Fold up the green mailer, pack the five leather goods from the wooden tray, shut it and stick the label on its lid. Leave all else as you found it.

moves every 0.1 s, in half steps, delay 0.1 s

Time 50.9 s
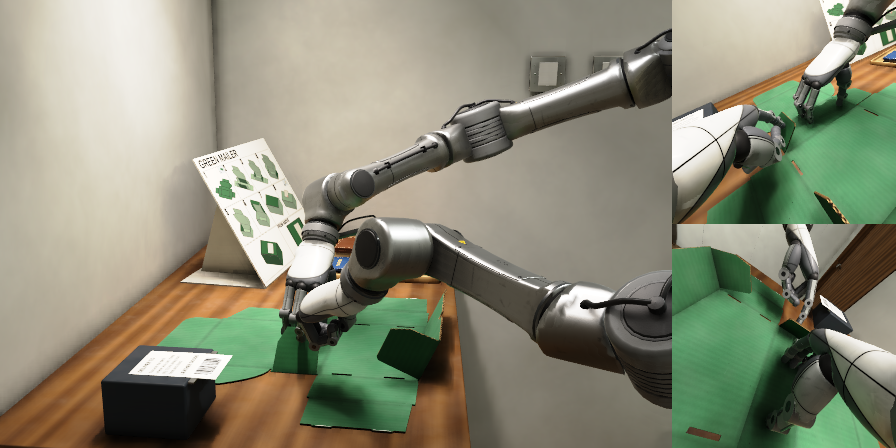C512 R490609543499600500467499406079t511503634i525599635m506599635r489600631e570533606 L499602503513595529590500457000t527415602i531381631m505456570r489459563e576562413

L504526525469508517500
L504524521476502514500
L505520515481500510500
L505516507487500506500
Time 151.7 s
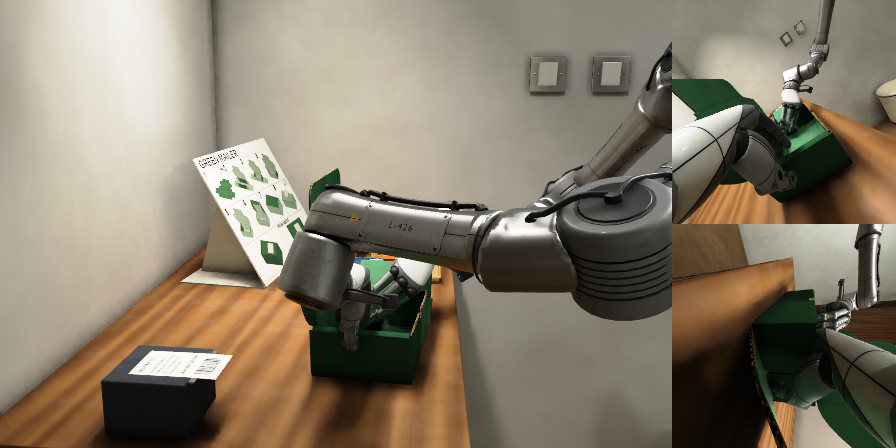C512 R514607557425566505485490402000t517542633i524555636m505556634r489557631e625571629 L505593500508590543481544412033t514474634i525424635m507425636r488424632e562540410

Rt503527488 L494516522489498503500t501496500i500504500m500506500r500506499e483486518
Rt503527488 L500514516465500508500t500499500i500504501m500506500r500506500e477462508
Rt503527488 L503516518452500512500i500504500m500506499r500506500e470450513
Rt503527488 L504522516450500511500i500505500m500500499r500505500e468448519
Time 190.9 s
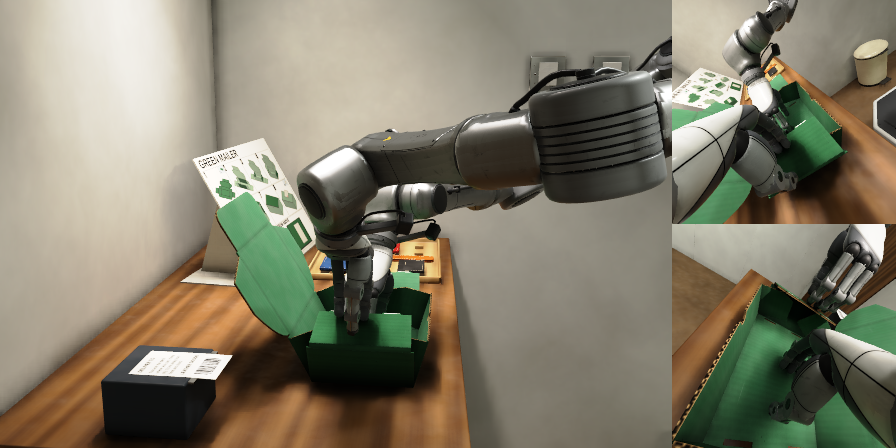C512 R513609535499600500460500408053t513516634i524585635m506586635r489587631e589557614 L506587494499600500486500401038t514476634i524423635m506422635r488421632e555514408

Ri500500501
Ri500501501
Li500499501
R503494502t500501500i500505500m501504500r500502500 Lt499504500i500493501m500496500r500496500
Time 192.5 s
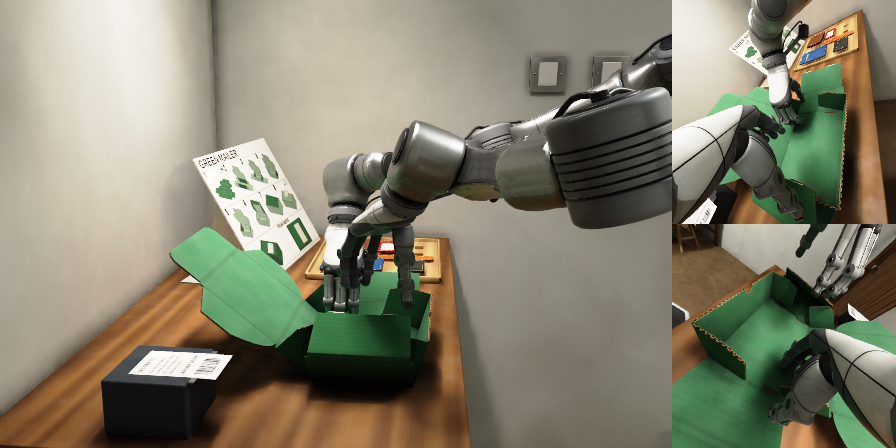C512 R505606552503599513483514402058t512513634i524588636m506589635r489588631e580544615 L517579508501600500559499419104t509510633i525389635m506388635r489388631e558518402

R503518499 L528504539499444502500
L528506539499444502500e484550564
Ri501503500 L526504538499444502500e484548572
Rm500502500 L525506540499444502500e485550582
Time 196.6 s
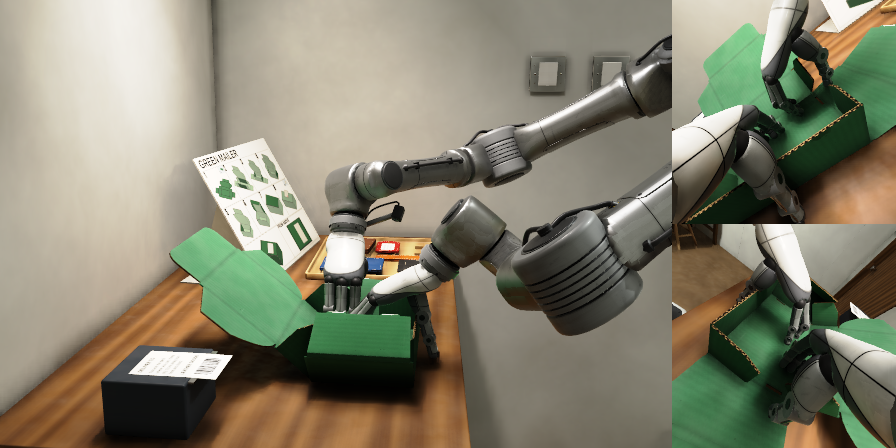C512 R505608552501599512482512402058t512513634i525588636m507589636r489588631e581546614 L521609525497600501599503484104t508512632i525388635m506388635r488387631e560552433

R503500499t501505500i500497500m500495500r500495500 Lt501496501m501498501
R502486501503500502500i500495500m500494500
R497476505499498518500t501504500m500494500r500495500
R492474509494498538500t501504500i500495500m500494500r500495500 Lm500496501
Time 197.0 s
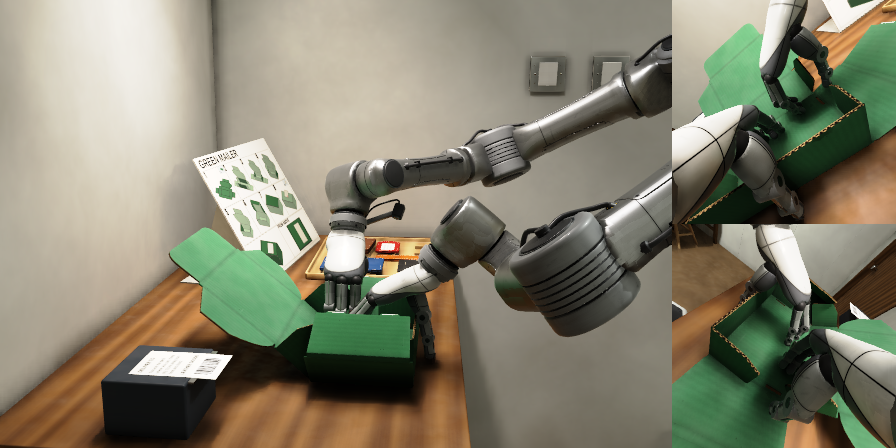C512 R505606552499599513482512402050t513518634i525584636m507584636r489584631e581546615 L520610525497600500599503485104t509509633i525388635m507388634r488387631e560552433

R492476514491498548500i500494500m500494500r500495500 Lm500497502
R490476513490496550500t501504500i500494500m500494500r500495500
R489478512491496548500t501504500i500494500m500494500r500495500 L503516499
R489482512491496543500t501504500i500494500m500494500r500496500
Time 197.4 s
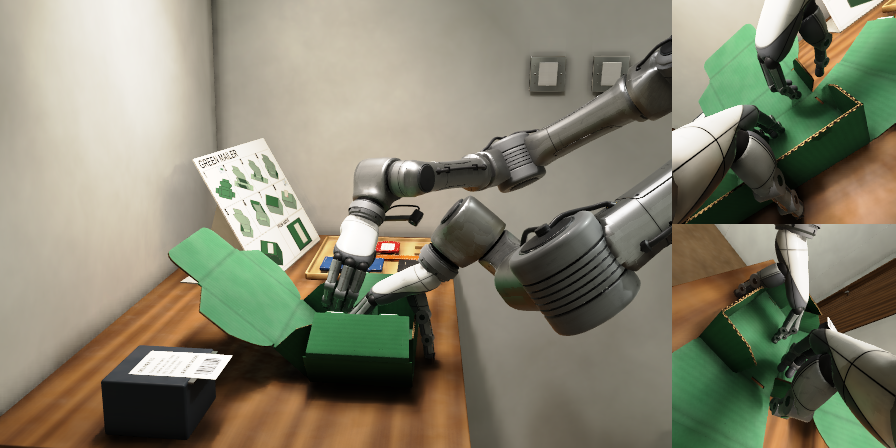C512 R502601554466594506482500402038t514522634i525577636m507576636r489578631e591550624 L521609525497600500599503485104t509508633i525388635m507387635r488387631e560552433

R492490507496498528500t501504500i500494499m500494499r500496500 Lt500500499
R496496502498500511500t501504500i500493499m500494499r499496500 Lt500498500m500499501
Rt501504500m500495500r499496500
Rt501504500i500496500m500496500r500496500
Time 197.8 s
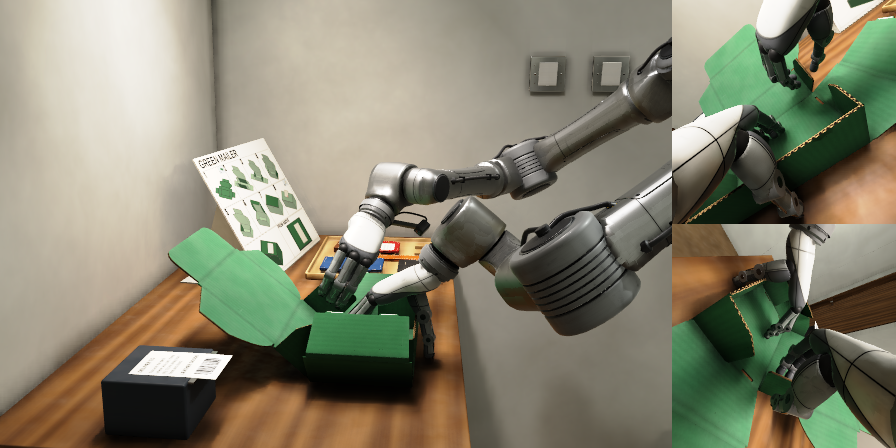C512 R500598556451587503484494401025t515527634i525569635m507568635r489572631e598554628 L521609525496600500599504485104t509507633i525388635m506387635r488387631e560552433

Rt501504500i500497500m500496500r500496500
Rt501504500i500497500m500495500r500496500
Rt501504500i500496500m500495500r500496500 Lm501499501
Rt501504500m500495500r500496500
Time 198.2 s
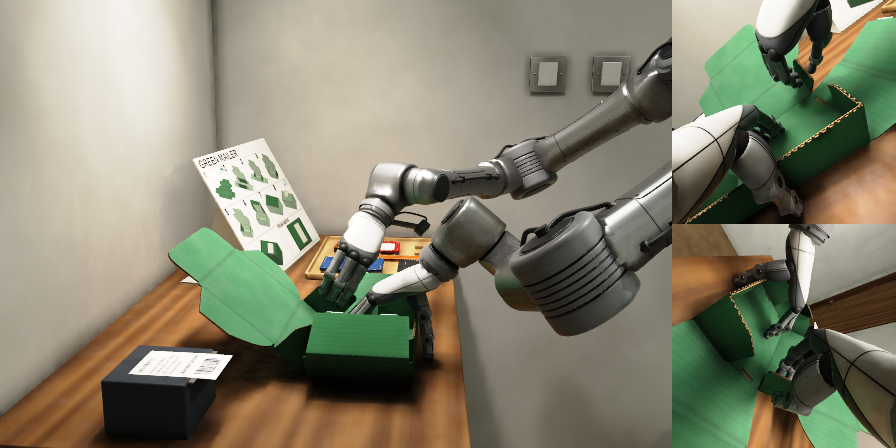C512 R500598556451587503484494401015t515532634i525565635m507563635r488567631e598554628 L521609525496600500599504485103t509506633i525388635m506387635r488387631e560552433

Rt501504500i500496500m500495500r500496500
Rt501504500i500496500m500495500r500495500
Rt501504500i500496500m500496500r500495500
Rt501504500i500496500r500495500
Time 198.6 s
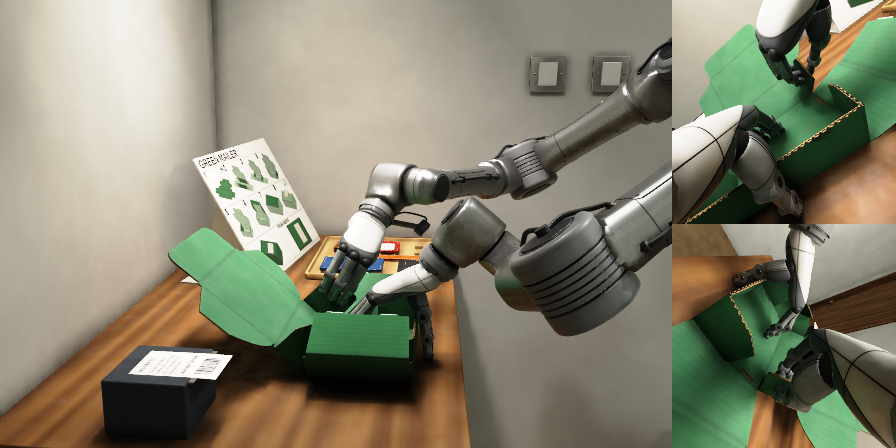C512 R500598556451587503484494401005t516537634i525560635m507556635r489561631e598554628 L521609525496600500599504485103t509506633i525388635m506387635r488387631e560552433

Rt500502500i500496500m500499500r500495500
Rt500504499i500499499m500498499r500495500
Rt501514495i499494497m499494497r500494500
Rt503525490i498489495m499491496r500496498
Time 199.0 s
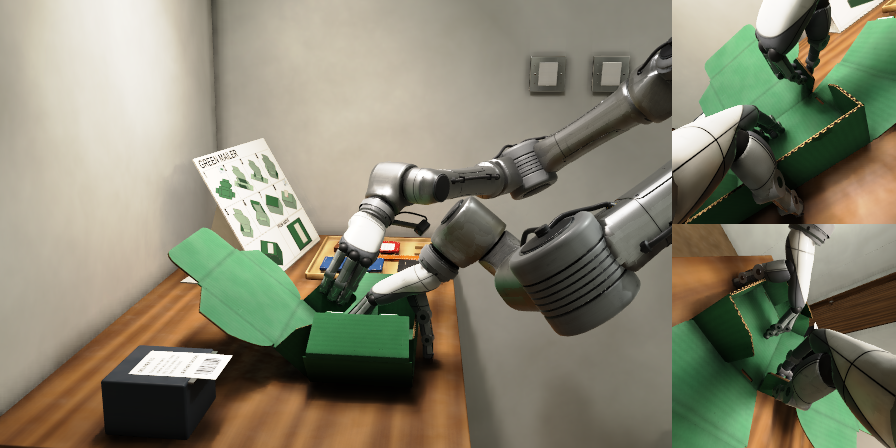C512 R500598556451587503484494401001t517539634i525556634m507556636r488556632e598554628 L521609525496600500599504485103t509506633i525388635m506387635r488387631e560552433

R498502499t503528488i498488495m499490495r500494497
Rt503528488r501494497
R498502499t503527488m500490495r501495498
Rt503527488
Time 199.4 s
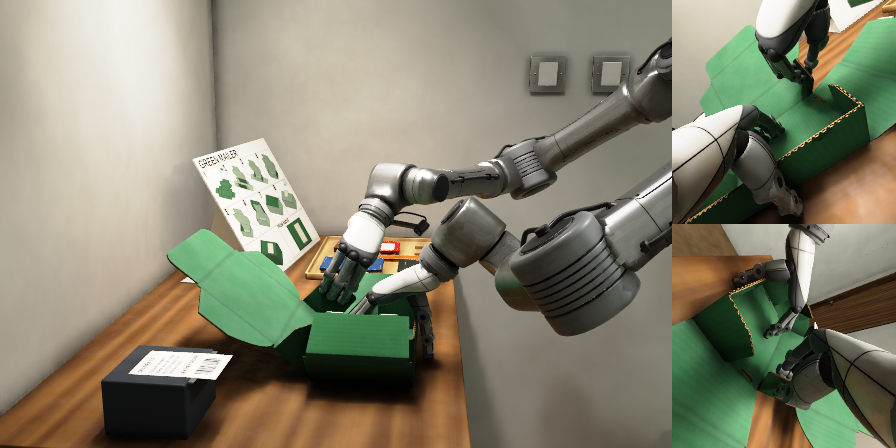C512 R499598555451587503484494401000t517540634i525553634m506555635r489556632e598554627 L521610525496600500599504485103t509506633i525388635m506387635r488387631e560552433

Rt503527488
Rt503527488 Lm501500501
Rt503527488r500494497
Rt503527488
Rt503527488
Rt503527488
Rt503527488
Rt503527488
Rt503527488
Rt503527489
Rt503527489
Rt503527488
Rt503527488
Rt503527488
Rt503527488 Lm501501502
Rt503527488i496489495
Rt503527488
Rt503527488
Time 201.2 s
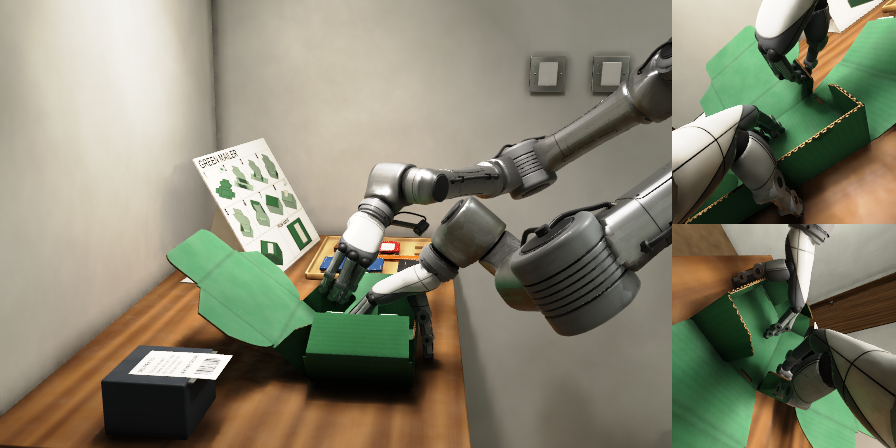C512 R499598555451587503484494401000t517541634i524554634m508555636r489556631e598554627 L521609525496600500599504485103t509506633i525388635m507387635r488387631e560552433

Rt503527488m498490494
Rt503527488 Lm500501501
Rt503527488
Rt503527489
Rt503527489
Rt503527489
Rt503527488
Rt503527488
Rt503527488i499489495
R503504499500500504500t503527488
R513506498501498522500t503526488m497489494
R526510499501498538500t503527488i497490495
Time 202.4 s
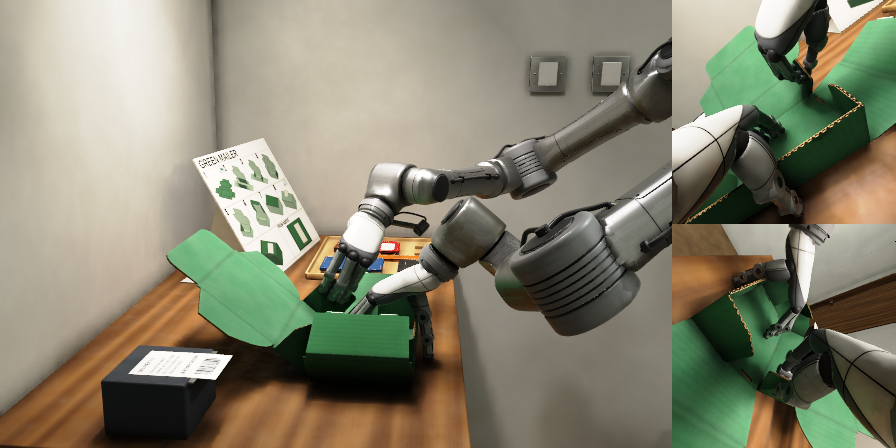C512 R499598555450587503485494401000t517541634i525554634m508554635r489556631e598555627 L521610525496600500599504485103t509506633i525388635m506387635r488387631e560552433

R534516497503498543500t503526488
R535520495503498539500t503527488m502490495
R533524496499496525500t503527488 Lm501501502
R527526497t503527488
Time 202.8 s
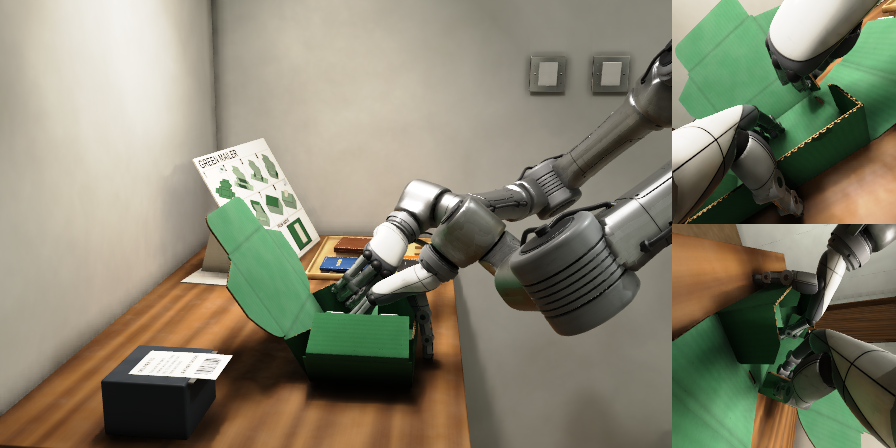C512 R504600555428570503489492401000t517540634i524554634m505554635r489555631e613566628 L521610525496600500599504485103t509506633i525388635m506387635r488387631e560552433

R517522498t503527488r500495498
R513518498497500498500t503527488
Rt503527488 Lm501501501
Rt503527488
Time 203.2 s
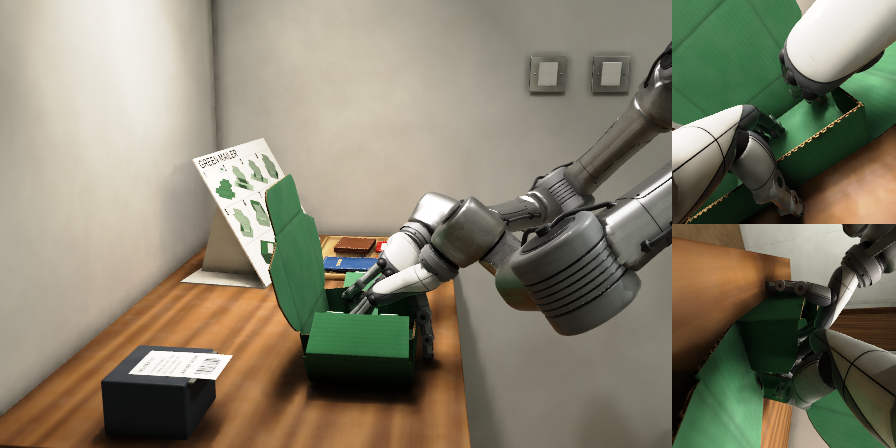C512 R508603554425566501491491401000t517540634i524554634m508554635r489555631e618569628 L521609525496600500599504485103t509506633i525388635m507387636r488387631e560552433

Rt503527488
Rt503527488
Rt503527488
Rt503527488
Rt503527488
Rt503527488
Rt503527488 Lm501502501
Rt503527488
Rt503527488
Rt503527488m497490495
Rt503527488 Lm500502502
Rt503527488
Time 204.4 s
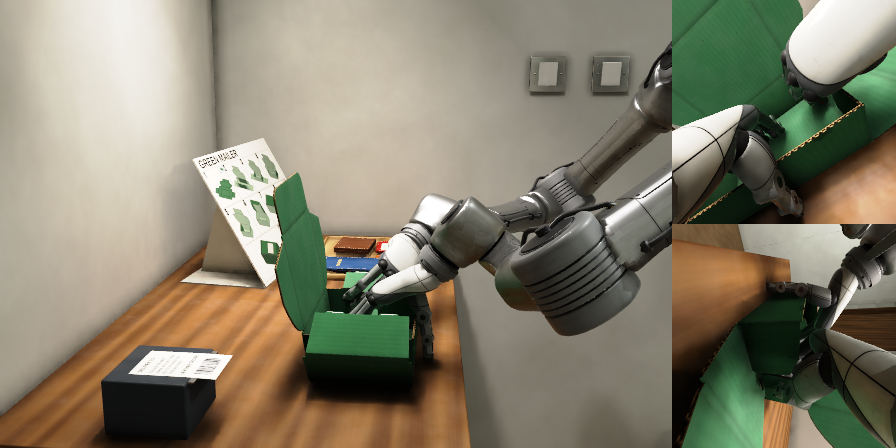C512 R508603554425566500491490401000t517540634i524554634m506554635r489555631e618569628 L521610525497600500599503485103t509506633i525388635m507387635r488387631e560552433

Rt503527488m500491495
Rt503527488
Rt503527488
Rt503527488
Rt503527488
Rt502527488
Rt502527488
Rt502527488
Rt502527488
Rt502527488
Rt502527489m500491496 Lm501502502
Rt502527489
Rt502527488
Rt502527488
Rt502527488
Rt502527488
Rt501527488
Rt501527488
Rt501527488
Rt501527488
Rt501527488
R503512502t501527488 Lm500502501
R503520502t501527488
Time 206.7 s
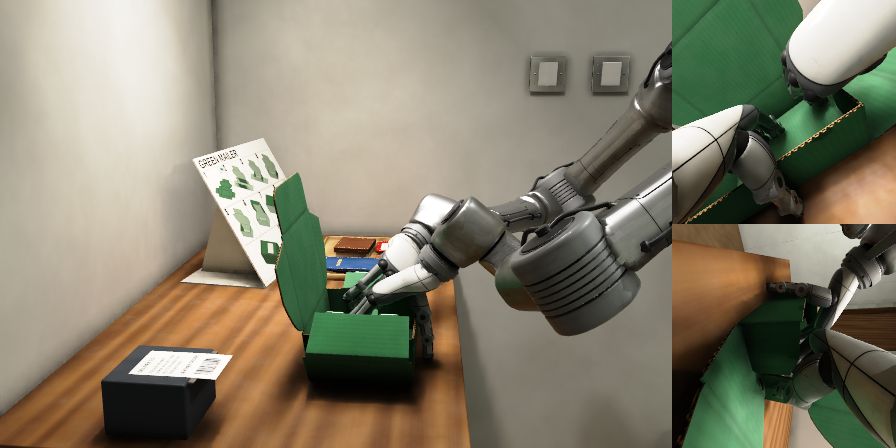C512 R508603554425566500491490401000t517540634i524554634m505554635r489555631e618569628 L521609525496600500599504485103t509506633i525388635m507387635r488387631e560552433

R503526502499500497500t501527488
R502528504t501526488
R500528504t500526488
R498528503t500526489
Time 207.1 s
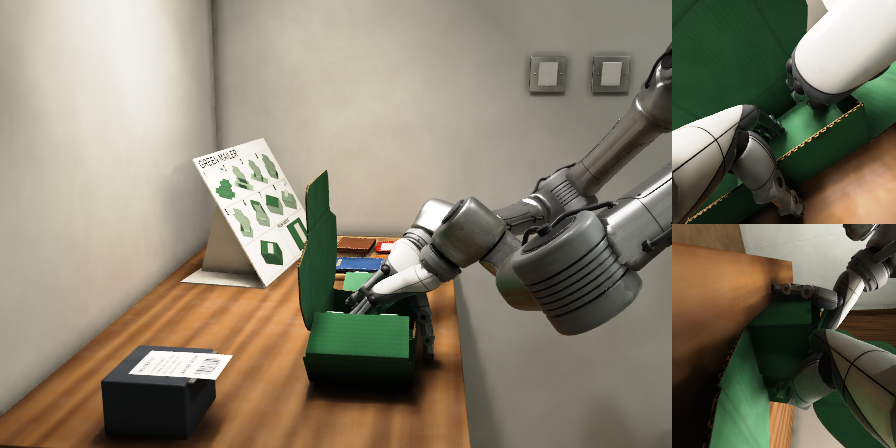C512 R509606554424565500492490401000t517541633i524554634m505554635r489555631e619570628 L521610525497600500599503485103t509506633i525388635m506386635r488387631e560552433

R498530503t503527488i498488494r500496498 Lm500504502
R497532505t503527488
R497534505t503527488
Rt503527488i496489495r500497499
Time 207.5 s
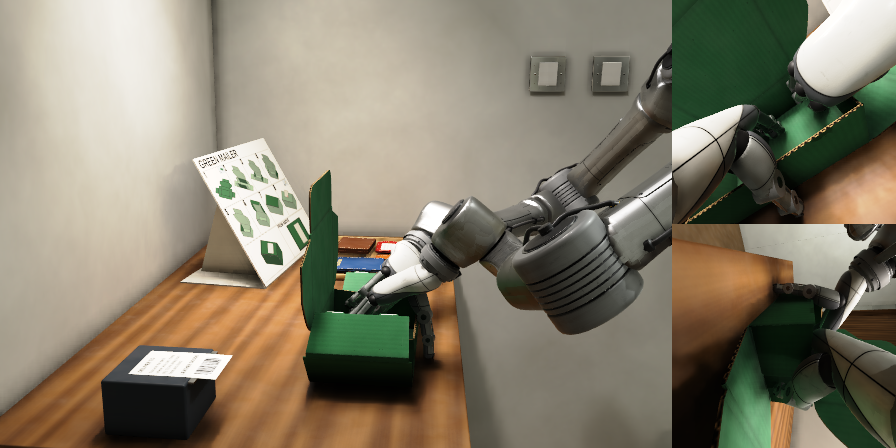C512 R509606554424565500492490401000t517541633i526554634m505554635r489556631e619570627 L521610525497600500599503485103t509506633i525388635m506386635r488387631e560552433

Rt503527488 Lm501505501
Rt503527488
Rt503527488 Lm501506502
Rt503527489
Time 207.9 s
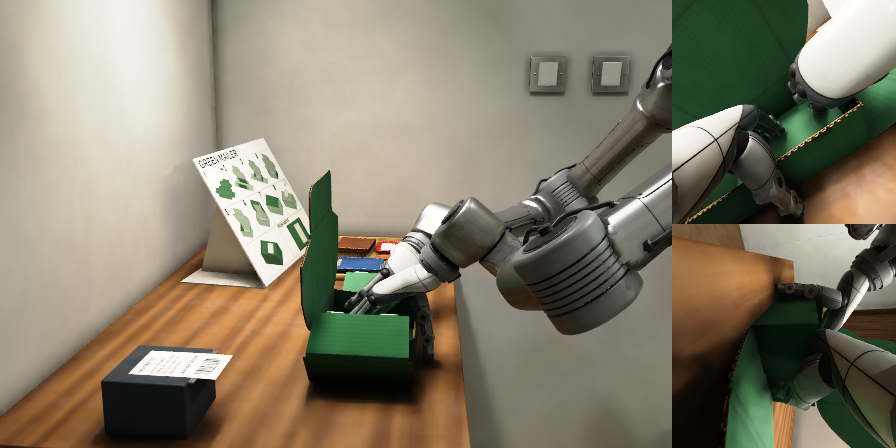C512 R509607554424565500492490401000t517541633i525554634m505555636r489556631e619570627 L521610525497600500599503485103t509506633i525388635m507386635r488387631e560552433

Rt503527489
Rt503527489
Rt503527488
Rt503527488r500496498
Rt503527488 Lm500506502
Rt503526488
Rt503526488
Rt503526488
Rt503526489
Rt503526489 Lm500507502
Rt503526489
Rt503526489
Rt503526489 Lm501507502
Rt503527489
Rt503527489
Rt503527488
Rt503527488
Rt503527488
Rt503526488
Rt503526488 Lm500508502
Rt503526488
Rt503526489
Rt503526489
Rt503526489
Rt503526489
Rt503526489
Rt503527489
Rt503527489
Rt503527488
Rt503527488
Rt503527488
Rt503526488 L503496499t500497502i500506501m500506501r500503500
Rt503526488 L503452499t500498501i500509501m500508500r500507500
Rt503526488 L500410500t500499500i500511500m500508499r500510500e473454494
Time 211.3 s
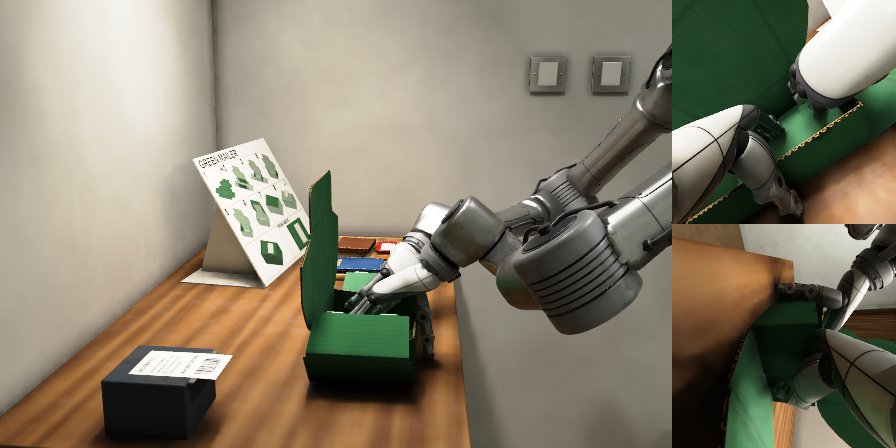C512 R509607554425566500492490401000t517541633i525554634m505555636r488556631e619570627 L521609525497600500599503485100t509506634i525390635m507389636r488388631e560552433

Rt503526489r500497499 L500390500t500502500i500510500m500508500r500510500e468442495
Rt503526489 L498400492501512498500i500510500m500509500r500510500e476444477
Rt503526489 L489424475505530503500i500510500m500510500r500510500e491446439
Rt503526489 L483450458508546507500t500501500i500510500m500511500r500510500
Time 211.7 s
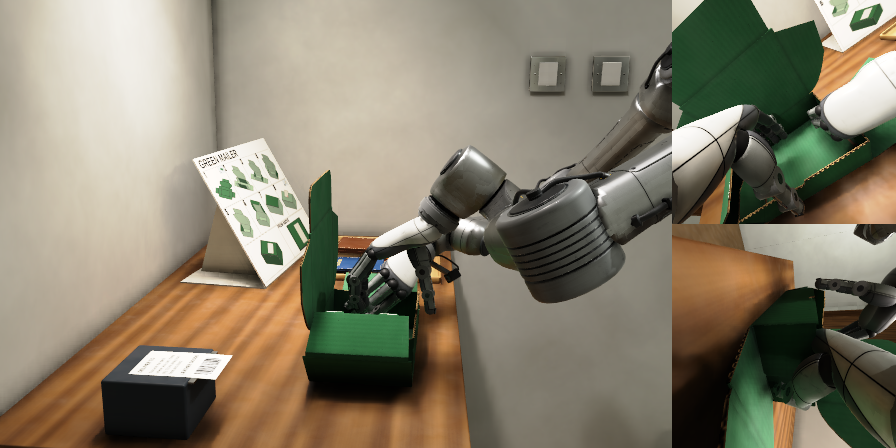C512 R509607554425566500492490401000t517541633i525554634m505555636r488556631e619570627 L521589525499600501598501482088t509507634i525404636m506401636r489401631e555542430

Rt503526489 L482472451512554507500i500510500m500511500r500511500
Rt503526489 L481486450512558507500i500511500m500511500r500511500
Rt503526489 L479492449512558507500t500501500i500505500m500510500r500511500
Rt503526489 L478492450514558508500i500505500m500505500r500505500
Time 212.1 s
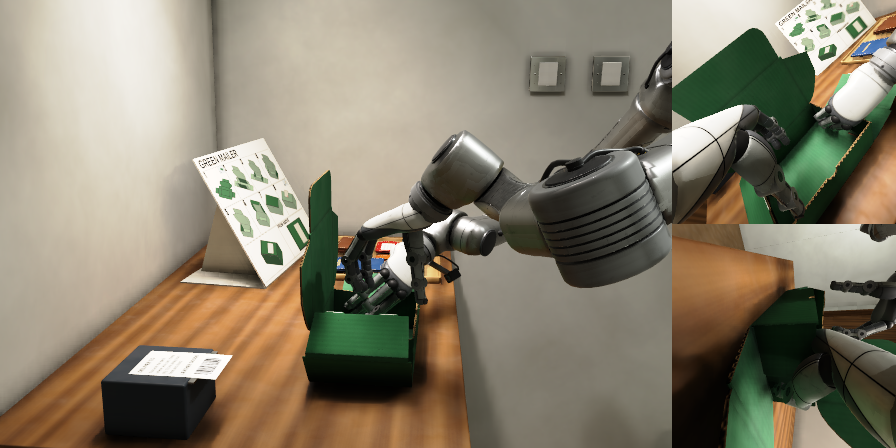C512 R509607554425566500492490401000t517541633i525554634m505555636r488556631e619570627 L517582515495600508584509447075t509508634i525418636m506415636r488415631e559532410

Rt503526489 L478492450514560508500t500495501m500501499r500503500e520424433
Rt503526489 L479490453512556507500t500477503i499512497m500504498e506404453
Rt503526489 L482490460510550506500t500500499i500501500m500502500
Rt503527489 L483494465511544504500t500503499i500497501r500501500
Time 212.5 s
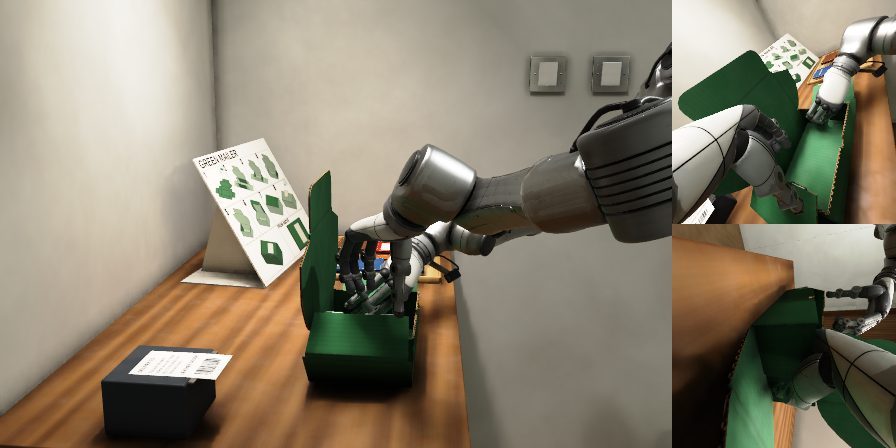C512 R509607554425566500492490401000t517541633i525554634m505555636r488556631e619570627 L513580505495598519554518418061t510500635i525425635m506421634r488421631e563517396

Rt503527489e497504494 L481494468510534503500t499505498e475374523
Rt503527488e497504494 L482492476505522503500t501495499i500498500e480408527
Rt503527488 L490496485501514503500t501491500e495472509
Rt503526488e500504496 L497496489501516503500t502490500e507530488
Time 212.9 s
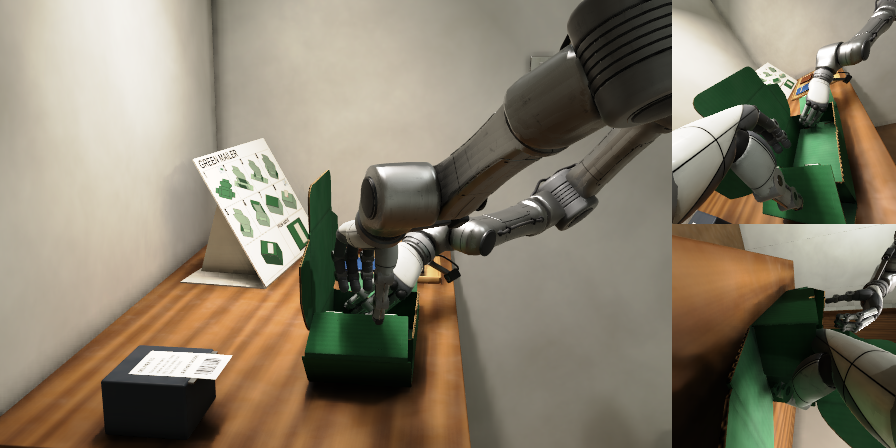C512 R509607554425566500492490401000t517541633i525554634m505555636r488556631e619570627 L510579499497596526530526408061t510500634i525423636m506422635r488422631e559494398

Rt503526488 L496498486502518501500t502490500e512550484
Rt503526488r501496498 L494496487503516502500t502490500e509540489
Rt503526489 L495500488502516501500t502490500
Rt503526489 L488498481505524503500
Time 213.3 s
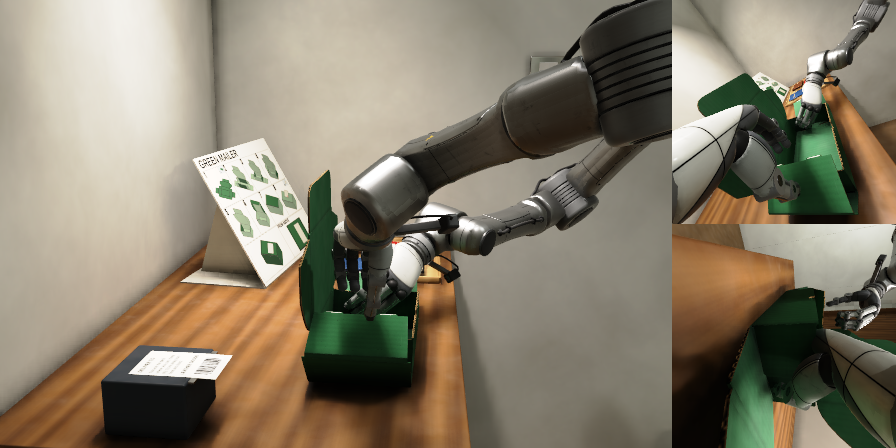C512 R509607554425566500492490401000t517541633i525554634m505555636r488556631e619571627 L509578496498596529519528406048t512487634i525422635m506422635r488422631e561501395

Rt503526489r500497499 L481498468511540504500t501494500
Rt503526489 L477510459528540504500i500502500m500501500
Rt503526489 L474528462546526501500t501481497i499510498m500506499
Rt503526489 L474548469556512495500t500499500i500499500m500500501
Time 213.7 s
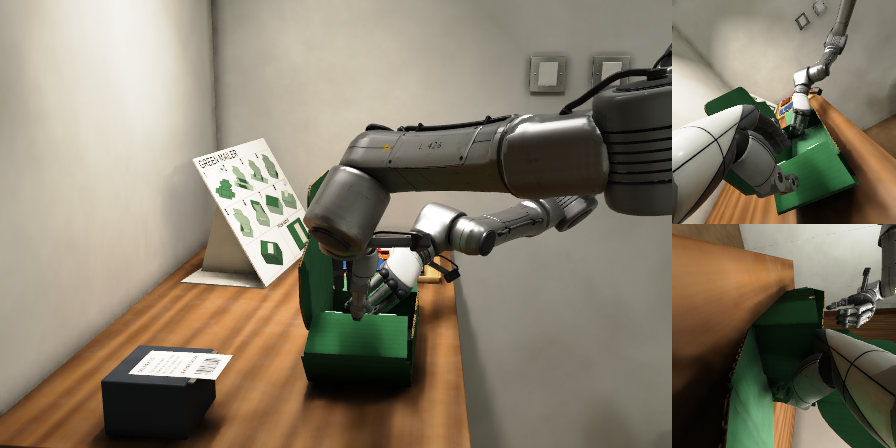C512 R509607554425566500492490401000t517541633i525554634m505555636r489556631e619571627 L506578490502592538495538408040t514479634i525423635m506422635r488422631e564517395

Rt503526489 L475558479557506493500t500502500m500498500e521642563
Rt503526489 L483564490553502491500t499507501e520638585
Rt503526489 L494570499546500492500i500499500e512612595
Rt503526489 L501558505532498493500e503572578
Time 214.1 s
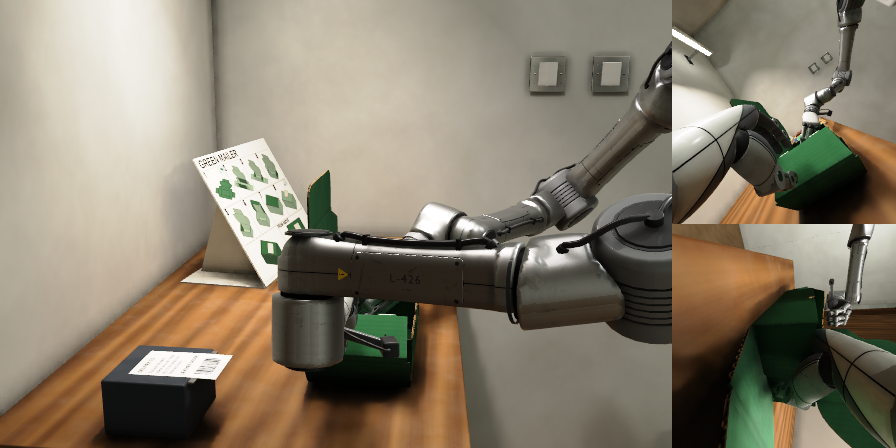C512 R509607554425566500491490401000t517541633i525554634m505555636r489556631e619570627 L501587486508569572491572432037t514476634i525422635m506423635r488422631e568545406

Rt503526489 L504530509514500496500e498532543
Rt503526489 Le498508515
Rt503526489
Rt503526489 L499502502
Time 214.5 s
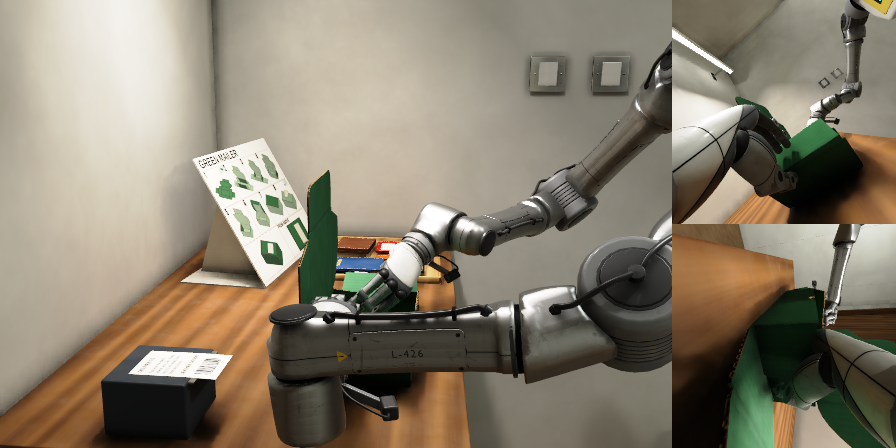C512 R509607554425566500492490401000t517541633i525554634m505555636r489556631e619571627 L501594487509557582493582444038t514476634i525423635m506422635r488422631e569555416

Rt503526489
Rt503526489
Rt503526489
Rt503526489
Rt503526489 L500500504
Rt503526489
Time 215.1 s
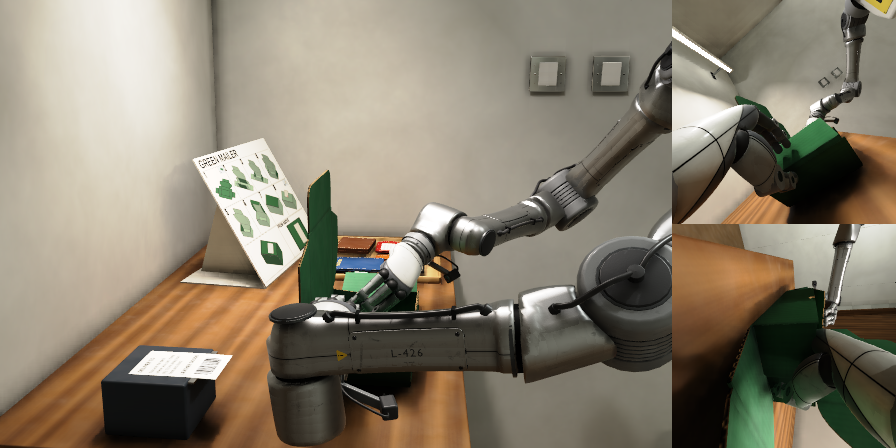C512 R509607554425566500492490401000t517541633i525554634m505555636r489556631e619570627 L501594487509557581493582443038t514476634i525423635m506422635r488422631e569555416

Rt503526489
Rt503526489
Rt503526489
Rt503526489 L501502503
Rt503526489 L501504510503500499500
Rt503526489 L502504520
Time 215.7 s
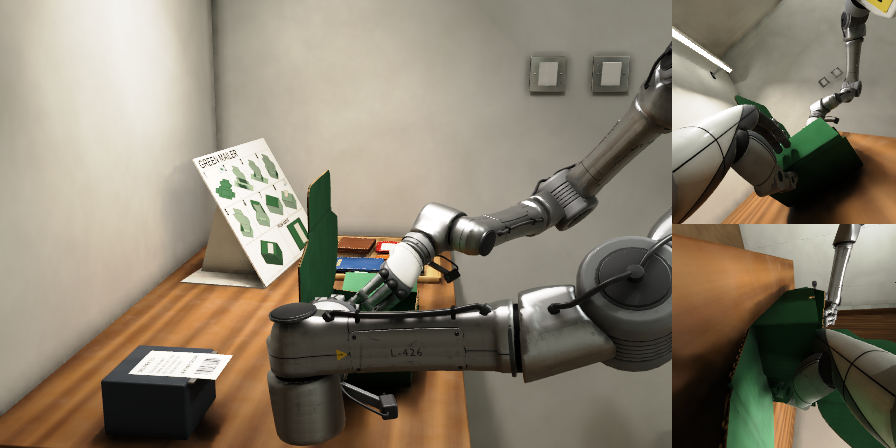C512 R509607554425566500492490401000t517541633i525554634m505555636r489556631e619570627 L501594487509557581493582443038t514476634i525423635m506422635r488422631e569555416

Rt503526489 L505498528
Rt503526489 L505494531496500500500
Rt503526489 L506494534487500502500
Rt503526489 L505492535480498502500
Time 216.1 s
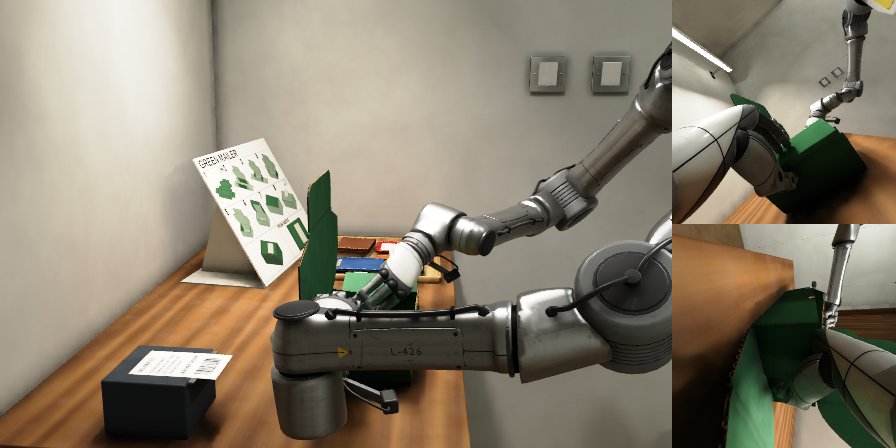C512 R509607554425566500492490401000t517541633i525554634m505555636r489556631e619570627 L502594492510557581493582443038t514477634i525423635m506422635r488422631e569556418

Rt503526489 L506494538472500505500t500499500e493474475
Rt503526489 L507496536467500504500
Rt503527489 L505498528467500504500
Rt503527489 L502500520473500503500
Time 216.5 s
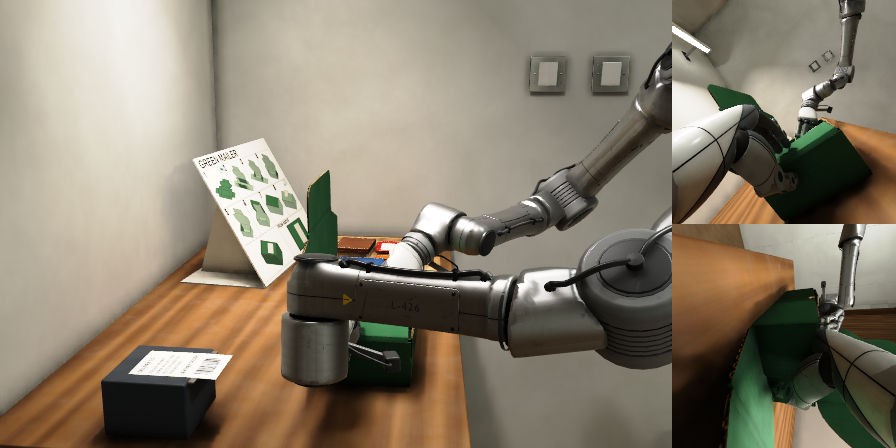C512 R509607554425566500492490401000t517541633i525554634m505555636r489556631e619570627 L503594499508573568491569428040t514478634i525423635m506422635r488422631e568552413

Rt503527488 L502502513485500503500t501495500
Rt503526488
Rt503526488 Lt501493499
Rt503526488
